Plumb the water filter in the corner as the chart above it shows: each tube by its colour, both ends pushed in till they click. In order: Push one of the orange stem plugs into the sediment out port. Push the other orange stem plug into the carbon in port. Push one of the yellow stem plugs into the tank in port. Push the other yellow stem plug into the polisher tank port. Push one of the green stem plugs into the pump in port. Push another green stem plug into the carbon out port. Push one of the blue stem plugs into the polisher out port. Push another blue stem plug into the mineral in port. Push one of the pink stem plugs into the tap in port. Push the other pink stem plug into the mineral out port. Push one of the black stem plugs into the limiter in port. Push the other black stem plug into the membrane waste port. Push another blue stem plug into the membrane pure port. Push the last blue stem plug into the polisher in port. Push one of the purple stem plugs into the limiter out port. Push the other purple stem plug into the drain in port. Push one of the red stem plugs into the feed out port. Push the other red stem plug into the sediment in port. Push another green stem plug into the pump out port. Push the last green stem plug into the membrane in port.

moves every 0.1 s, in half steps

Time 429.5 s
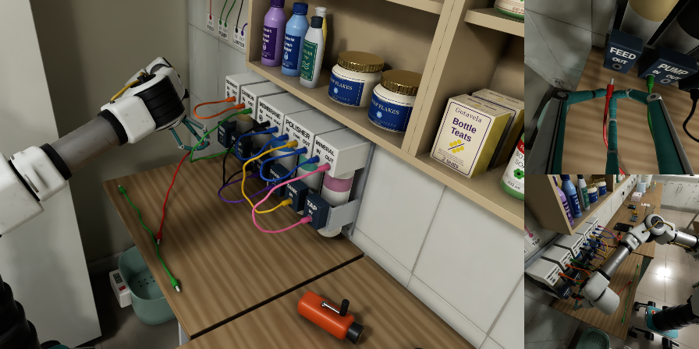C533 R462671552556577530534511407006t500483698i506503696m498504695e447589448

R526490515
R519494511
Rt501526491m509479492
hold
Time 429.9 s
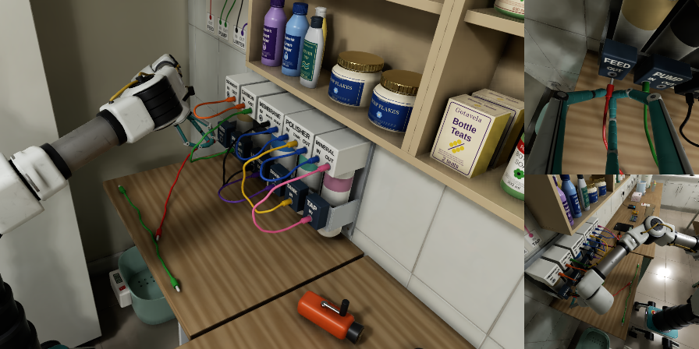C533 R466670553557577528532511406006t500483698i506503696m498504695e446590449

hold
hold
R497498501
Rm508479493
R502498504500496500500
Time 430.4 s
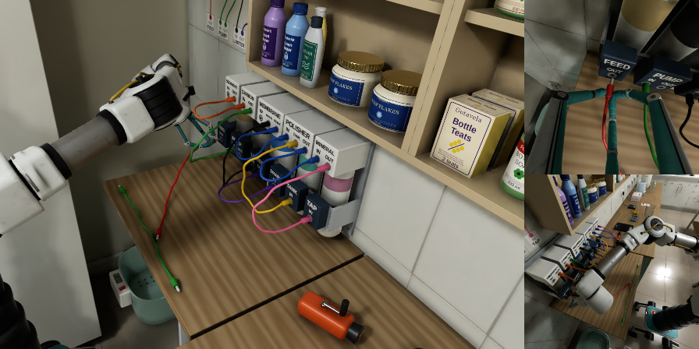C533 R466670554557577528532511406006t500482698i506503696m497503695e446591449

R508498507500492500500
R511498509t501527490i481486489
R513498510t500526491i479488489m519487490
R510498510
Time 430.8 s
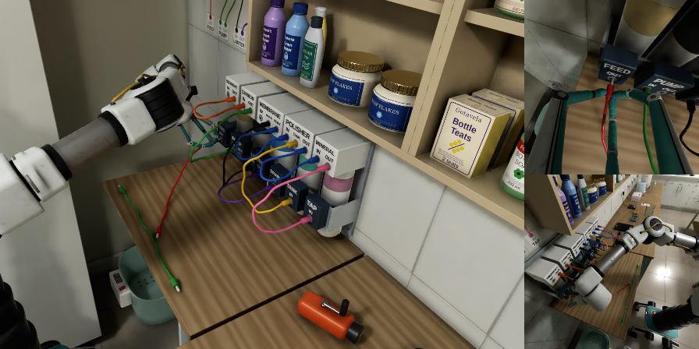C533 R468670555556577530535511407007t500483698i506504696m498505695e447591449

R508498509
R507498508
Rt500526490i476485487m520484488
Rt500529488i473483484m524481485
